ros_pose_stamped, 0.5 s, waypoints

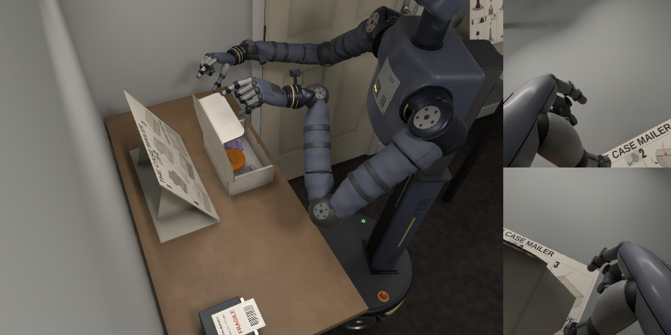R 632 -232 232, 54 65 -54, 49 28 83, 52, tips 15 1 124, 16 93 125, 7 43 74, -10 40 66, -21 39 59. L 542 55 376, 87 9 -49, -47 -14 -87, 53, tips 15 -1 124, 15 -93 126, 7 -44 74, -10 -40 66, -21 -39 59. Base. Camera 537 889 1068, -4 -66 -75, -100 4 1
right_pose: {position: {x: 0.6322, y: -0.2322, z: 0.2315}, orientation: {x: 0.377, y: 0.792, z: 0.466, w: 0.116}}
right_gripper: {position: 0.0517}
right_thumb: {thumb_x: 0.0148, thumb_y: 0.0013, thumb_z: 0.1243}
right_index: {index_x: 0.0155, index_y: 0.0928, index_z: 0.1252}
right_middle: {middle_x: 0.0065, middle_y: 0.0432, middle_z: 0.0740}
right_ring: {ring_x: -0.0098, ring_y: 0.0402, ring_z: 0.0657}
right_little: {little_x: -0.0211, little_y: 0.0392, little_z: 0.0593}
left_pose: {position: {x: 0.5420, y: 0.0551, z: 0.3764}, orientation: {x: -0.665, y: 0.549, z: -0.354, w: 0.362}}
left_gripper: {position: 0.0528}
left_thumb: {thumb_x: 0.0152, thumb_y: -0.0006, thumb_z: 0.1241}
left_index: {index_x: 0.0151, index_y: -0.0930, index_z: 0.1256}
left_middle: {middle_x: 0.0065, middle_y: -0.0438, middle_z: 0.0740}
left_ring: {ring_x: -0.0099, ring_y: -0.0401, ring_z: 0.0659}
left_little: {little_x: -0.0215, little_y: -0.0394, little_z: 0.0595}
base: {forward: 0.0000, left: 0.0000, turn_left: 0.000}

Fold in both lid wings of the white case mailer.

right_pose: {position: {x: 0.7211, y: -0.2193, z: 0.2344}, orientation: {x: 0.399, y: 0.761, z: 0.491, w: 0.148}}
right_gripper: {position: 0.0513}
right_thumb: {thumb_x: 0.0139, thumb_y: 0.0021, thumb_z: 0.1243}
right_middle: {middle_x: 0.0065, middle_y: 0.0436, middle_z: 0.0733}
right_ring: {ring_x: -0.0099, ring_y: 0.0411, ring_z: 0.0643}
right_little: {little_x: -0.0212, little_y: 0.0392, little_z: 0.0591}
left_pose: {position: {x: 0.5742, y: 0.1565, z: 0.3291}, orientation: {x: -0.688, y: 0.563, z: -0.348, w: 0.299}}
left_gripper: {position: 0.0530}
left_thumb: {thumb_x: 0.0153, thumb_y: -0.0002, thumb_z: 0.1240}
left_index: {index_x: 0.0151, index_y: -0.0932, index_z: 0.1256}
left_middle: {middle_x: 0.0065, middle_y: -0.0437, middle_z: 0.0735}
left_ring: {ring_x: -0.0099, ring_y: -0.0402, ring_z: 0.0655}
left_little: {little_x: -0.0211, little_y: -0.0395, little_z: 0.0591}
base: {forward: 0.0002, left: 0.0000, turn_left: -0.001}
